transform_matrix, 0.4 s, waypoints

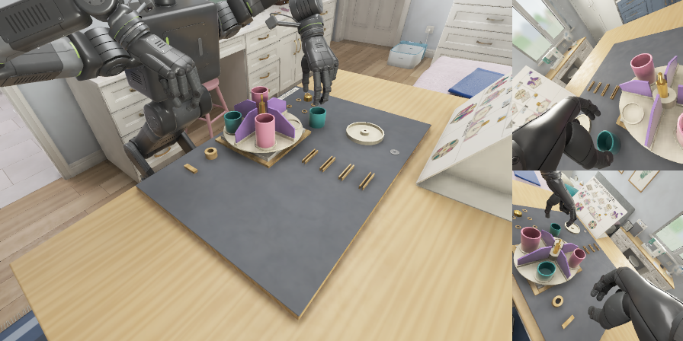R 367 -202 1076, 0 0 -100, 91 41 0, 15, tips 15 32 124, 24 62 125, 7 62 126, -10 41 66, -21 39 59. L 487 125 999, 0 0 -100, -84 54 0, 67, tips 15 -6 124, 23 -88 126, 6 -88 125, -10 -40 66, -21 -39 59. Base. Camera 839 -500 1341, -51 55 -66, 76 65 -5
right matrix: -0.413 0.911 0.003 0.367 0.911 0.413 0.002 -0.202 0.000 0.004 -1.000 1.076; gripper: 0.015; thumb: 0.015 0.032 0.124; index: 0.024 0.062 0.125; middle: 0.007 0.062 0.126; ring: -0.010 0.041 0.066; little: -0.021 0.039 0.059
left matrix: -0.535 -0.845 0.000 0.487 -0.845 0.535 -0.003 0.125 0.002 -0.002 -1.000 0.999; gripper: 0.067; thumb: 0.015 -0.006 0.124; index: 0.023 -0.088 0.126; middle: 0.006 -0.088 0.125; ring: -0.010 -0.040 0.066; little: -0.021 -0.039 0.059
base: 0.000 0.000 0.000

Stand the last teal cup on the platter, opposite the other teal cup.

right matrix: -0.413 0.911 0.003 0.367 0.911 0.413 0.002 -0.202 0.000 0.003 -1.000 1.076; gripper: 0.016; thumb: 0.015 0.031 0.124; middle: 0.007 0.062 0.125; little: -0.021 0.040 0.058
left matrix: -0.504 -0.864 0.005 0.499 -0.864 0.504 -0.004 0.142 0.001 -0.006 -1.000 0.964; thumb: 0.015 -0.005 0.124
